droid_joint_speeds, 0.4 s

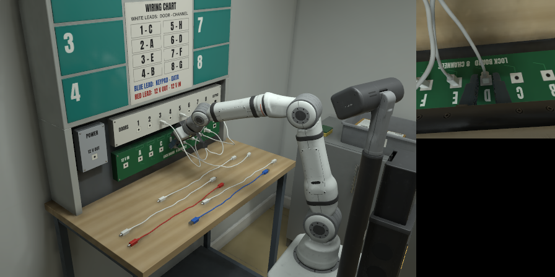R joints -8 11 98 -16 32 23, 678 60 118, 66 -4 -75, 7 100 0, 23. Torso joints 289. Base. Camera -236 1134 774, 52 -75 -41, -81 -58 2

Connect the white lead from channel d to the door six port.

[-0.01, -0.09, 0.00, 0.02, 0.09, -0.02, 0.75, 0.000, 0.000, 0.000, 0.000]
